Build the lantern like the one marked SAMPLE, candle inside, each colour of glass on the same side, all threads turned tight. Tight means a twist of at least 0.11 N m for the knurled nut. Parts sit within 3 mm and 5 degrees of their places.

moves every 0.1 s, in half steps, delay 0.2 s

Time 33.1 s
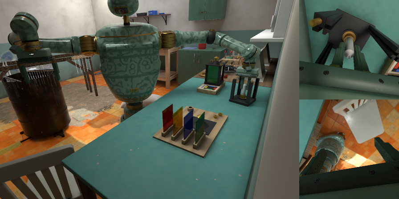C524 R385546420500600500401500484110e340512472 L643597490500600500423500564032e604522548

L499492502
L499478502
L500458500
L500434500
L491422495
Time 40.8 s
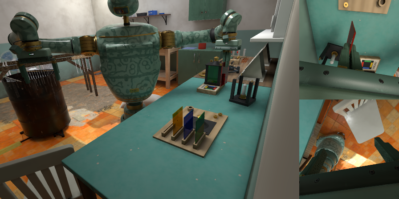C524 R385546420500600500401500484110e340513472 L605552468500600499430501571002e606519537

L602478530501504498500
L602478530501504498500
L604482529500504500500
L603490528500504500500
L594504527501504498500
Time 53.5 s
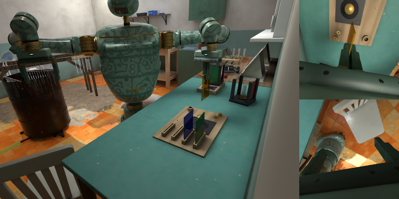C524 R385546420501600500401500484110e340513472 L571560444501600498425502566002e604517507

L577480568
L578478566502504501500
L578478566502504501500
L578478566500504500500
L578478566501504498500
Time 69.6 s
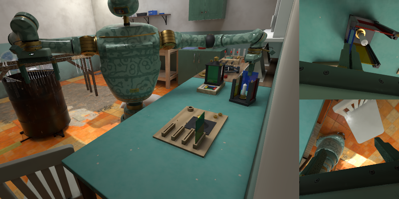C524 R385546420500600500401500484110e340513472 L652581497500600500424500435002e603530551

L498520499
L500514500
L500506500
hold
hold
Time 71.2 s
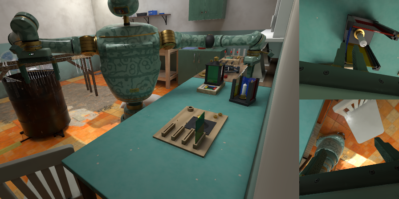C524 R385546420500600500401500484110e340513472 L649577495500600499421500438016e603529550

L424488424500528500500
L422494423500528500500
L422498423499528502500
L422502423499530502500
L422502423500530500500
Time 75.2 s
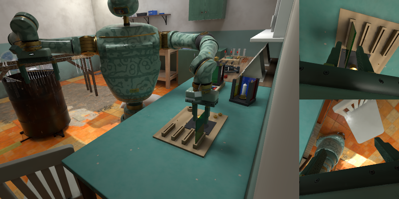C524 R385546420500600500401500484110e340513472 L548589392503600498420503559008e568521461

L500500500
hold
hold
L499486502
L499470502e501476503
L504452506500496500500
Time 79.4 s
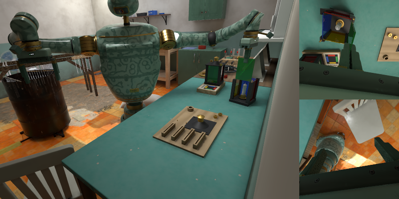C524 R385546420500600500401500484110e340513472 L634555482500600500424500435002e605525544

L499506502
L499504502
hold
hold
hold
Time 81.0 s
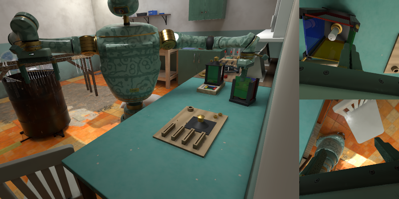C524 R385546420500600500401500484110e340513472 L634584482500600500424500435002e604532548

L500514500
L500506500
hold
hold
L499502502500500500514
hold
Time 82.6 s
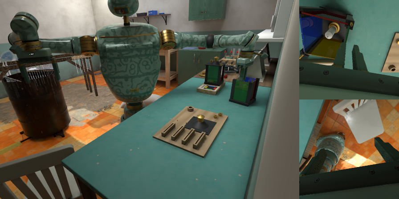C524 R385546420500600500401500484110e340513472 L627576477500600500425500434016e605527546

L417512436499492502540
L417516436499494502513
L419518437500494500500
L417520436499492502500
Re500502500 L417520438499492502500e496466426
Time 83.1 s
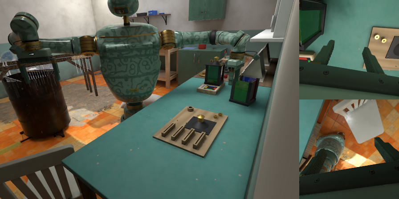C524 R385546420500600500401500484110e340513472 L607578461500600500429501429065e607520531

L418520439497494501500e494464421
L417518436497494501500
L419520437499494502500
L419520437497494501500
L419522437497492501500
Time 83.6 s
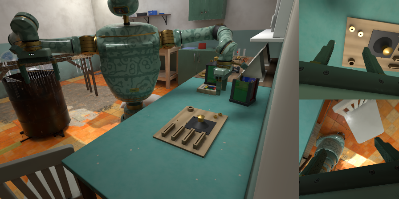C524 R385546420500600500401500484110e340513472 L585583444500600501434501425065e604512508

L418524439499492502500
L426528442499494502500
L435530447498496499500e457498428
L454530463498496499500
L477524483
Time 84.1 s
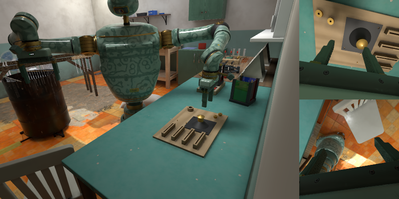C524 R385546420500600500401500484110e340513472 L563591427500600501439501421065e593511485

L491514495
L499504497497500501500
hold
hold
L499512502
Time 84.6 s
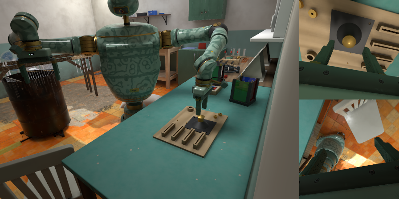C524 R385546420500600500401500484110e340513472 L558595423500600500440500420065e591512481

L501526503
L501536503
L499540502
L500532500
L500522500
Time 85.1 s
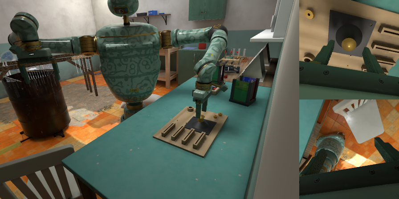C524 R385546420500600500401500484110e340513472 L559601423500600500440500420065e590516480

L499512502
hold
hold
L502498501500500500460
L500498500500500500460
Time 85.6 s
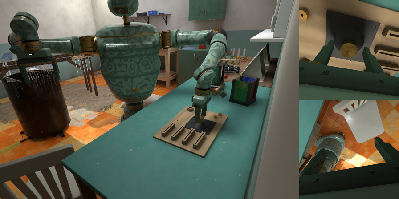C524 R385546420500600500401500484110e340513472 L558606423500600500440500420065e590518480

L500498500498500499460
L499498502498500499490
L499500502500500500490
L500500500500500500490
hold
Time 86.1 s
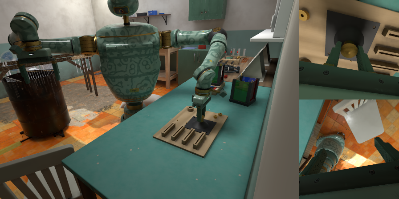C524 R385546420500600500401500484110e340513472 L559606423500600500440500420035e590518480

hold
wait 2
L499484502
L501466503
L510442508
L521426517500502500500
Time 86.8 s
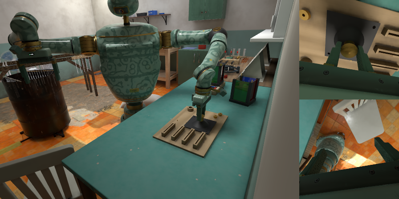C524 R385546420500600500401500484110e340513472 L559601424500600500440500420035e590516481

L540422530500504500500
L556428545502504501500
L567440554502506501500
L572452558503506499500
L575458561501506498500
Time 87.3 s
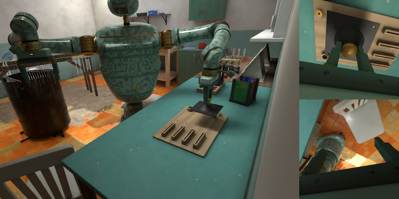C524 R385546420500600500401500484110e340513472 L571583433500600499437499422035e599509497

L577464562501506498500
L581466563502506501500
L579466562502508501500
L581466563501508498500
L581468563501506498500
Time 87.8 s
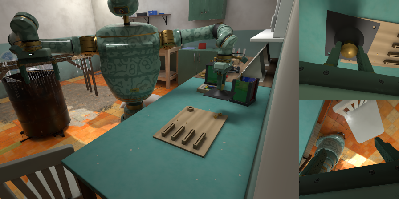C524 R385546420500600500401500484110e340513472 L592573450499600499433499426035e606513521

L579468562503506499500
L579468562503506499500
L581468563500506500500
L581468563500506500500e493530540
Re499494502 L582472566503508499500e494530532
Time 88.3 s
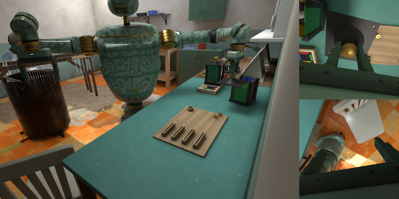C524 R385546420500600500401500484110e340513472 L614565467499600499428499430035e606522538

L581480563503508499500
L576494559501506498500
L567508554501504498500
L544520536501504498500
L521524517
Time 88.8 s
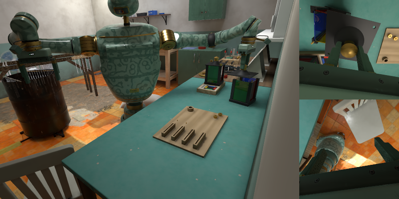C524 R385546420500600500401500484110e340513472 L634562483499600500424499435035e605528545

L509514505
hold
L499498502
hold
L501498503
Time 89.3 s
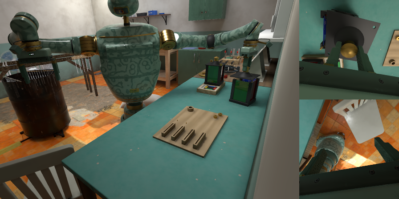C524 R385546420500600500401500484110e340513472 L637565485500600500423500436035e604530547

L511500511
L521500519e497512503
L524504522
L523508519
L513506511502500501500
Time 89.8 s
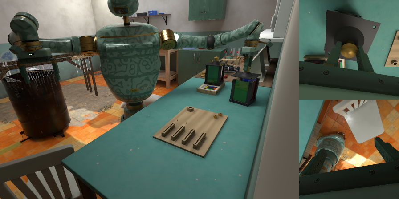C524 R385546420500600500401500484110e340512472 L641566489500600500423500436035e604531547

L503500503
L499498502500500500500
hold
hold
L500502500
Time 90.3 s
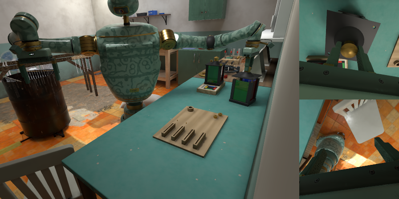C524 R385546420500600500401500484110e340512472 L643567490499600500423500436035e604532547

L500506500
L500508500
L500508500
L499508502
L499508502
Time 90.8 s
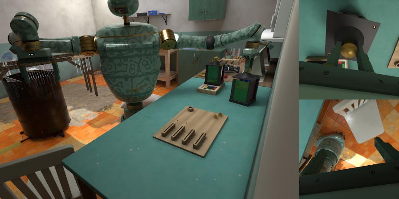C524 R385546420500600500401500484110e340512472 L643569490499600500423500436035e604532548

L500508500
L500508500
hold
hold
hold
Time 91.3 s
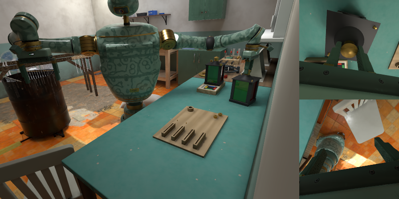C524 R385546420500600500401500484110e340512472 L643572490499600500423500436035e604533548

L499500502500500500515
hold
hold
L500500500
L500492500
L500478500
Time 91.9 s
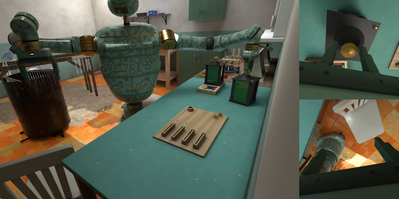C524 R385546420500600500401500484110e340512472 L643572490499600500423500436050e604533548

L494460498500498500500
L488438491500496500500
L473442477500488500500
L447474454500476500500e505486482
L432506442500468500488
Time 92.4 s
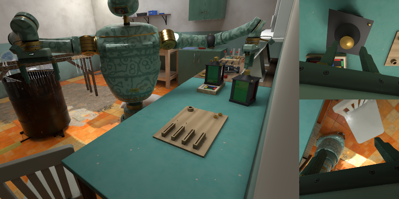C524 R385546420500600500401500484110e340512472 L640560487499600500427499432050e605528546

L428530441500468500500
L430544443499470502500
L433550445499470502500
L435552445499470502500
L433552445497470501500
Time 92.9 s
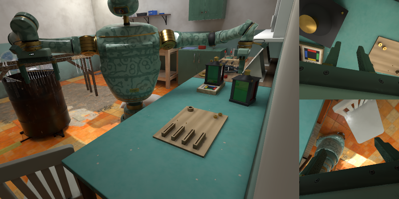C524 R385546420500600500401500484110e340512472 L621568471500600501450501413038e606524541

L432554444497470501500
L433554446497470501500
L433554445498470499500
L433554445498470499500
L435554445497472501500e493492429
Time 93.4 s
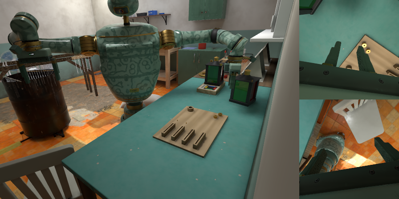C524 R385546420500600500401500484110e340512472 L603583456500600501477501403038e607518527

L436556448497472501500e490500430
L438558449497472501500
L445556453497476501500
L460550465497482501500
L477538481498488499500
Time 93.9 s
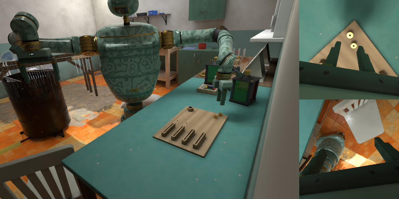C524 R385546420500600500401500484110e340512472 L586598442500600501503501400038e604517506

L490522492
L496510499
hold
L500498500499500502500
hold
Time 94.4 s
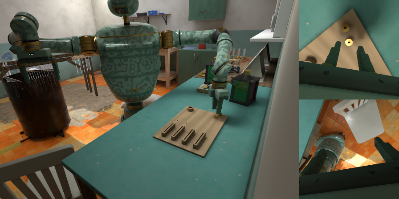C524 R385546420500600500401500484110e340512472 L582604439500600500509500400038e602519501

hold
L499512502
L499524502
L501532503
L502534501
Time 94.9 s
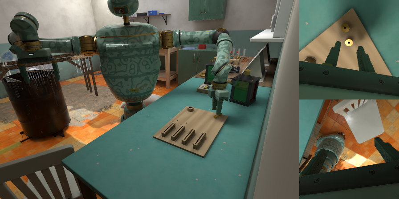C524 R385546420500600500401500484110e340512472 L582607439500600500509500400038e602520501

L500528500
L500520500
L499510502
hold
hold
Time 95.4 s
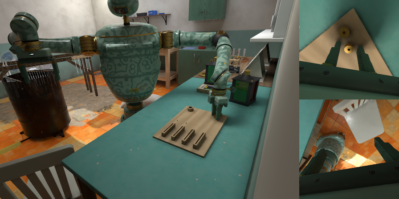C524 R385546420500600500401500484110e340512472 L583614439500600500509500400038e601523499

L500498500500500500462
hold
hold
hold
hold
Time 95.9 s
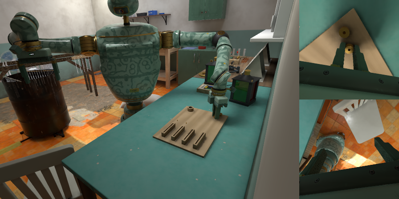C524 R385546420500600500401500484110e340512472 L583614439500600500509500400019e601523499

hold
L500484500
L503466503
L515446510500496500500
L531432518500492500500
L552428531500490500500
L569434539503486499500
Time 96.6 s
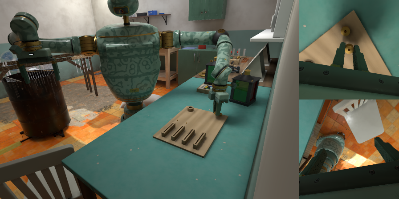C524 R385546420500600500401500484110e340512472 L585605440500600500511500401019e603519505

L577442544503484499500
L581448546502484501500
L585452547500482500500
L586454550501482498500
L584454549501482498500
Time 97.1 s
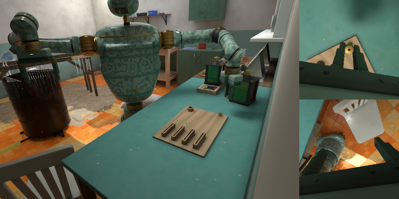C524 R385546420500600500401500484110e340512472 L605588451499600500524500403019e607519524

L585454547503482499500
L587458548503482499500
L587460548501482498500
L582464548501484498500
L575474544500484500500
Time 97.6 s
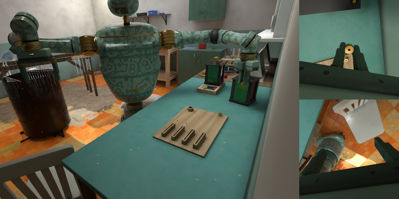C524 R385546420500600500401500484110e340512472 L630575466500600500542500409019e607521534

L556490532500488500500
L535504520501492498500
L515506510
L505502504
hold
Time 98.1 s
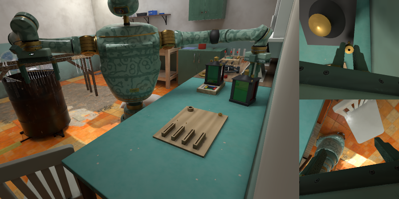C524 R385546420500600500401500484110e340512472 L643573473500600500550500414019e607521536

L500498500
hold
hold
hold
L498500499
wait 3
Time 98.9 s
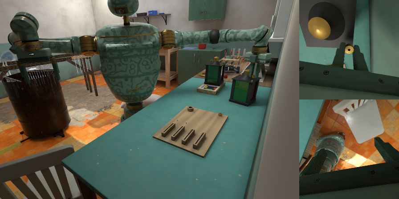C524 R385546420500600500401500484110e340512472 L643573473500600500550500414019e607521536

L498500499
L496502499
L494506498
L494508498
L494508498
L496508499
L499508502
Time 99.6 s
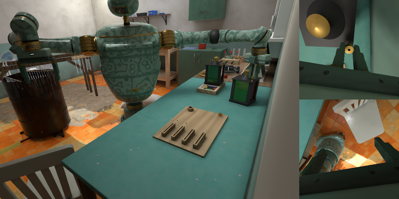C524 R385546420500600500401500484110e340512472 L642574473500600500550500414019e607521536

L499508502
L499510502
L500510500
L500506500
L500502500
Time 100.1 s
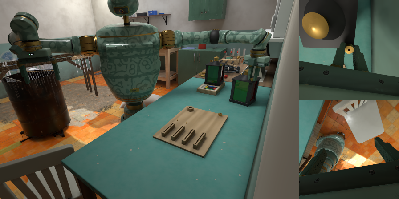C524 R385546420500600500401500484110e340512472 L641577473500600500550500414019e607522536

L500498500
hold
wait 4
L499500502500544500500
L499500502500590500500
L499500502500602500500
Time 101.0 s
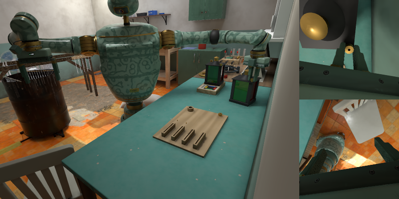C524 R385546420500600500401500484110e340512472 L641577473500600500546500411019e607522536

L500500500500604500500
L500500500500604500500
L499500502500604500500
L499500502500604500500
L499500502500604500500
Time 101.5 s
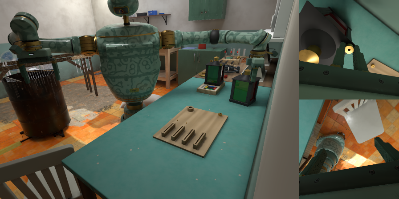C524 R385546420500600500401500484110e340512472 L641577473500600500452500412019e607521536

L500500500500604500500
L500500500500606500500
L500500500500604500500
L499498502500602500500
L499500502500602500500
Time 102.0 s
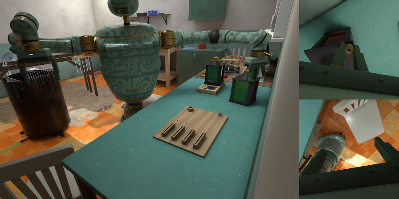C524 R385546420500600500401500484110e340512472 L641577473500600500400500494019e607521536

L500500500500604500500
L500500500500606500500
L500498500498604499500
L500500500498604499500
L499500502500594500510
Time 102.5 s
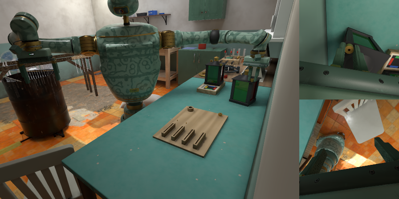C524 R385546420500600500401500484110e340512472 L642577473500600500441500581019e607521536

L499500502500552500500
L500498500500500500500
L500498500500450500500
L500500500500414500500
L500500500500400500500
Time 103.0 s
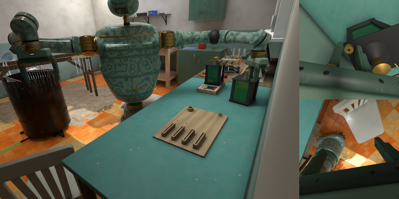C524 R385546420500600500401500484110e340512472 L641577473500600501481499598029e607521535

L499498502500398500500
L499498502500396500500
L500498500500396500500
L500500500500396500500
L500500500500398500500
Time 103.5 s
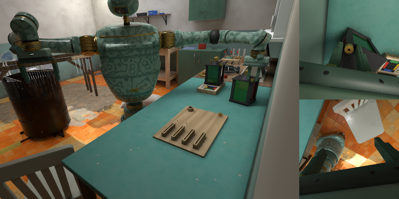C524 R385546420500600500401500484110e340512472 L641577473500600500405500531029e607521536

L499500502500398500500
L499500502500396500500
L500498500500396500500
L500498500500398500500
L500498500500398500500
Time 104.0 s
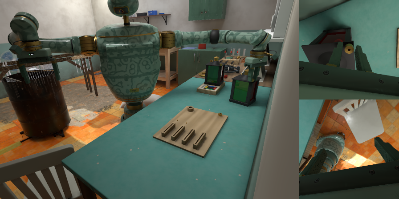C524 R385546420500600500401500484110e340512472 L642578473500600500416500445029e607521536

L499500502500398500500
L499500502500398500500
L500500500500396500500
L500500500500398500500
L500498500500398500500
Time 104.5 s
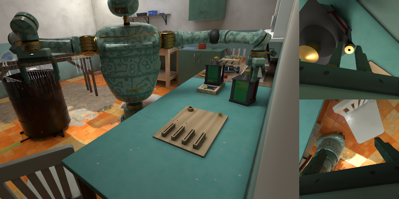C524 R385546420500600500401500484110e340512472 L642577473500600501500501400029e607521536

L499498502500396500500
L499500502498404499471
L500498500498434499500
L500498500500468500500
hold
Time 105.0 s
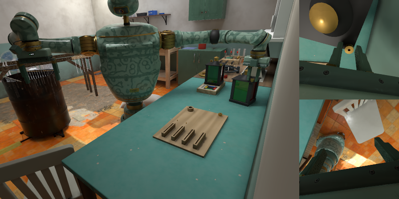C524 R385546420500600500401500484110e340512472 L642577473500600500580500440019e607521536

L500498500500498500500
hold
hold
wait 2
L500498500500546500500
L500498500500592500500
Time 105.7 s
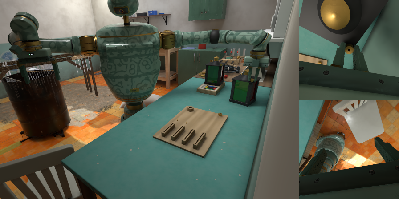C524 R385546420500600500401500484110e340512472 L642577473500600500585500448019e607521536

L500498500500604500500
L500498500500606500500
L500498500500606500500
L500498500500606500500
L500498500500606500500
